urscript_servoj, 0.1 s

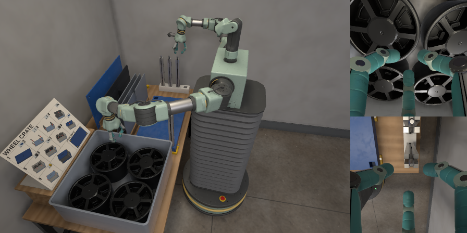R joints 117 79 -113 89 -117 101 -85, 453 -553 1044, 16 1 -99, -44 -89 -8, 48, tips 0 -32 146, 28 16 147, -27 16 146. L joints 99 43 -116 72 -103 87 -139, 584 355 949, 0 0 -100, -76 -65 0, 29, tips 0 23 146, 20 -11 147, -20 -11 147. Torso joints 404. Base. Camera 8 1088 1892, 21 -70 -68, -96 -26 -3
servoj([2.0390, 1.3766, -1.9772, 1.5554, -2.0452, 1.7631, -1.4856]) # right
rq_move(170) # right
set_thumb([0.000, -0.032, 0.146]) # right
set_index([0.028, 0.016, 0.147]) # right
set_middle([-0.027, 0.016, 0.146]) # right
servoj([1.7230, 0.7508, -2.0160, 1.2547, -1.7982, 1.5224, -2.4246]) # left
rq_move(202) # left
set_thumb([0.000, 0.023, 0.146]) # left
set_index([0.020, -0.011, 0.147]) # left
set_middle([-0.020, -0.011, 0.147]) # left
set_torso([0.404])
set_base([0.000, 0.000, 0.0000])

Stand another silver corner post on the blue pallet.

servoj([2.0378, 1.3772, -1.9776, 1.5372, -2.0495, 1.7628, -1.5038]) # right
rq_move(169) # right
set_thumb([0.000, -0.032, 0.147]) # right
set_index([0.027, 0.016, 0.147]) # right
set_middle([-0.028, 0.016, 0.146]) # right
rq_move(201) # left
set_index([0.020, -0.012, 0.146]) # left
set_middle([-0.020, -0.012, 0.146]) # left
set_base([0.000, 0.000, -0.0002])
